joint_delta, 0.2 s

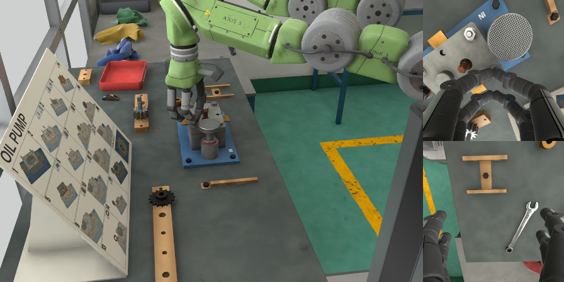R joints 33 -13 88 36 122 145 89, 444 -433 111, 0 0 -100, 100 1 0, 126, tips 18 -74 147, 18 74 146, -18 74 147, -18 -75 147. L joints -31 17 68 15 44 -126 -48, 535 -74 90, 0 0 -100, 55 84 0, 0, tips 18 7 146, 18 -7 146, -18 -6 146, -18 5 146. Torso joints 831. Base. Camera 584 834 606, -10 -84 -54, -99 12 -2

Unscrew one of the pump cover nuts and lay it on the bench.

R500500504497498503497500t500500499i500500500m500501500r500500500 L508495506498501498738500t500490495i500517492m500516491r500484492 T498 B500500500
